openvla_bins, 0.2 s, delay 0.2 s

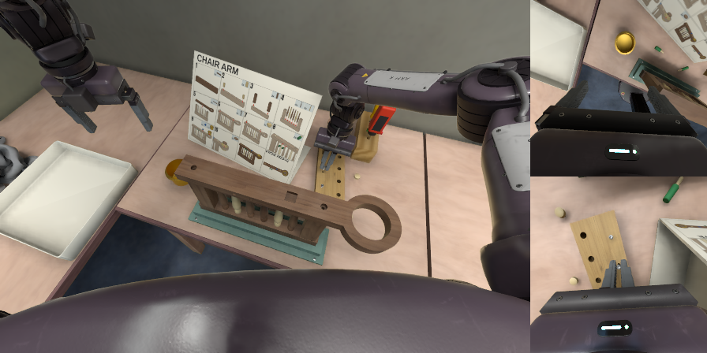R 200 -36 740, -11 72 68, -93 -31 18, 8. L -310 -109 474, 0 52 86, 100 -3 2, 110. Base. Camera 685, 0 -51 -86

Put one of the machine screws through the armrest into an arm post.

111 129 95 130 135 139 11 128 128 128 128 128 128 255 128 128 128
